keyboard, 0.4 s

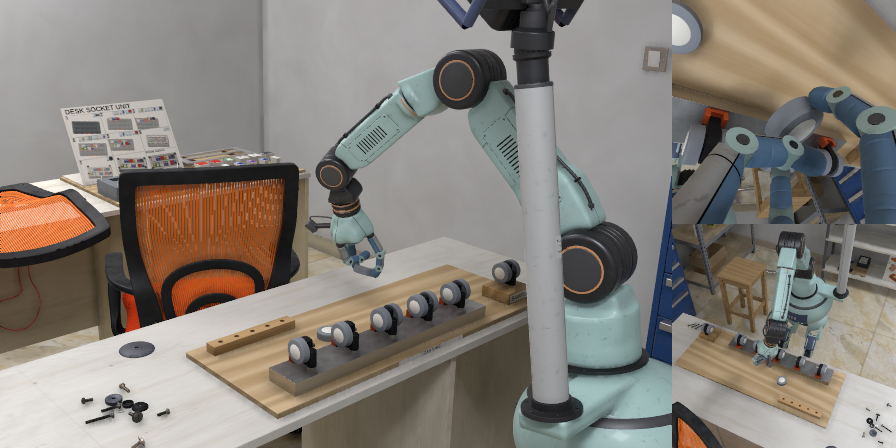R 64 605 1589, 22 96 20, 71 -30 64, 43, tips 0 24 115, 30 13 150, -29 12 149. Base. Camera 748, 0 30 95, 100 -2 0

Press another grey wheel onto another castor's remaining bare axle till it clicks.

> r4 s69 k21 j23 x15
